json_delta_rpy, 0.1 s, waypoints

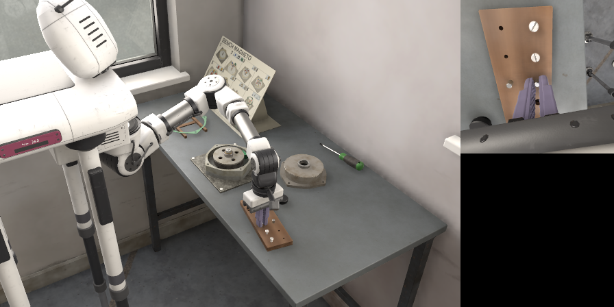R 543 -303 32, 0 1 -100, -100 2 0, 8. Base. Camera -118 -1211 1065, 42 70 -57, 85 -52 0

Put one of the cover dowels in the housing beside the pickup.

{"arm": {"position": {"x": 0.0, "y": 0.0, "z": 2.0}, "rotation": {"roll": -0.1, "pitch": -0.2, "yaw": 0.1}, "grip": 0.00}, "base": {"forward": 0.3, "left": 0.1, "turn_left": 0.0}}
